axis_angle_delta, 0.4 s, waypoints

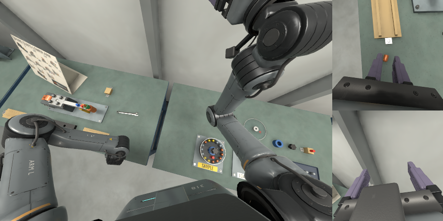R 538 -241 669, 99 0 -14, 0 -100 0, 94. L 291 326 71, 36 42 -83, 75 -66 -1, 27. Base. Camera 211 -11 826, 30 -7 -95, -21 -98 0

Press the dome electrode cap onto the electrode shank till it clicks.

right position: 0.0 0.0 0.0; rotation: 0.52 0.35 0.78 0.1
left position: -0.8 -0.6 -1.5; rotation: 0.23 -0.36 -0.90 3.3
base: 0.0 0.0 0.0
